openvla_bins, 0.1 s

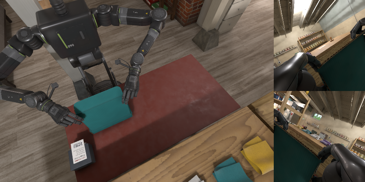R -299 145 712, 62 51 60, 61 17 -78, 42, tips 11 18 124, 24 75 125, 6 75 125, -10 40 66, -21 39 59. L -62 45 754, -22 87 44, 5 -45 89, 43, tips 11 -17 124, 24 -75 125, 6 -75 125, -10 -40 66, -21 -39 60. Base. Camera 932, -5 -48 -88

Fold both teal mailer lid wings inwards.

128 128 128 128 128 128 107 129 128 128 128 128 128 128 128 128 128 128 128 128 128 128 128 128 128 128 128 128 104 129 128 128 128 128 128 128 128 128 128 128 128 128 128 128 128 128 128
